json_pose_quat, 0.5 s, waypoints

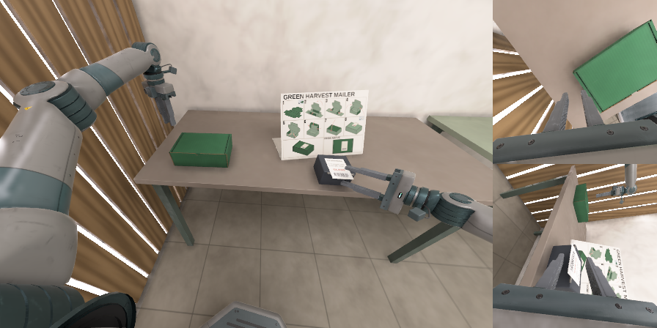R 630 -246 86, 51 83 -23, 34 5 94, 52. L 730 517 163, 0 0 -100, -27 -96 0, 30. Base. Head 13 42. Camera 136 19 527, 72 17 -67, 23 -97 0
{"right": {"position": [0.630, -0.246, 0.086], "rotation": [0.090, 0.311, 0.720, 0.615], "gripper": 0.052}, "left": {"position": [0.730, 0.517, 0.163], "rotation": [0.002, -0.990, 0.138, -0.001], "gripper": 0.030}, "base": [0.000, 0.000, 0.000], "head": [0.228, 0.734]}

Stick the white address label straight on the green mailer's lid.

{"right": {"position": [0.631, -0.247, 0.086], "gripper": 0.000}, "left": {"position": [0.731, 0.517, 0.163]}}
